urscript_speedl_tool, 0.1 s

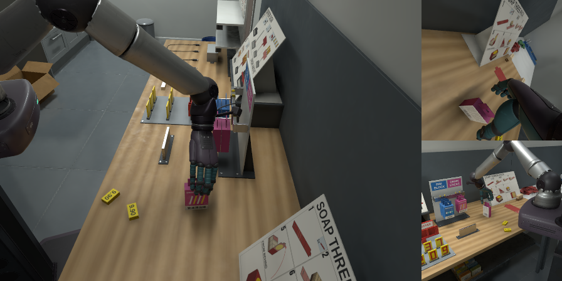R -6 567 531, -24 97 1, 30 8 -95, 90, tips 15 -6 124, 21 99 126, 4 99 125, -13 100 122, -27 96 106. Camera 702, 2 63 77, 100 -4 0

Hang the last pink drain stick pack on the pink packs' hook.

speedl(in_tool([-0.036, -0.008, 0.005, 0.04, 0.34, -0.69]), a=5)
rq_move(17)
set_thumb([0.000, 0.000, 0.000])
set_index([0.000, 0.000, 0.000])
set_middle([0.000, 0.000, 0.000])
set_ring([0.000, 0.000, 0.000])
set_little([0.000, 0.000, 0.000])
